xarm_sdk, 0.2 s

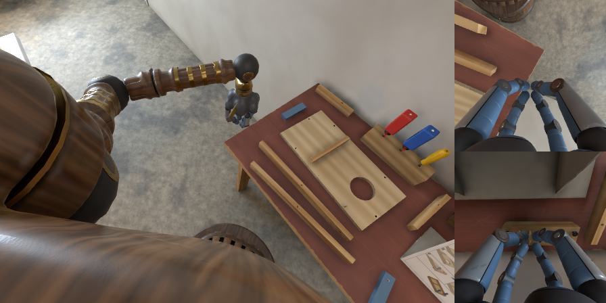R 505 -817 99, 0 0 -100, 97 23 0, 17, tips 0 -19 179, 19 0 179, -1 18 179, -19 0 178. L 603 189 106, 0 0 -100, -66 75 0, 12, tips 0 16 179, 16 0 179, 0 -16 179, -16 0 179. Base. Camera 93 23 876, 41 18 -89, 41 -91 0
right.set_servo_cartesian([505.1, -816.7, 98.7, -179.9, 0.1, 103.1])
right.set_gripper_position(74)
right.move_thumb(0.0, -18.6, 178.8)
right.move_index(19.0, -0.3, 178.6)
right.move_middle(-0.5, 18.0, 178.8)
right.move_ring(-18.8, -0.4, 178.5)
left.set_servo_cartesian([603.1, 189.3, 106.1, 179.8, 0.0, -138.3])
left.set_gripper_position(53)
left.move_thumb(0.0, 15.8, 178.6)
left.move_index(15.9, 0.2, 178.6)
left.move_middle(-0.4, -15.9, 178.7)
left.move_ring(-15.6, -0.1, 179.0)
base.move(0.0, 0.0, 0.0)

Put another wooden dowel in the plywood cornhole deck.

right.set_servo_cartesian([505.0, -817.0, 94.8, -179.9, 0.1, 103.1])
right.set_gripper_position(75)
right.move_thumb(0.0, -19.3, 178.7)
right.move_index(18.9, -0.4, 178.6)
right.move_middle(-0.5, 18.8, 178.4)
right.move_ring(-18.9, -0.3, 178.5)
left.set_servo_cartesian([603.3, 189.1, 105.9, 179.8, 0.0, -138.3])
left.move_thumb(0.0, 15.9, 178.6)
left.move_index(16.2, -0.3, 178.4)
left.move_middle(-0.5, -16.0, 178.7)
left.move_ring(-16.1, 0.4, 178.3)
base.move(0.0, 0.1, 0.0)
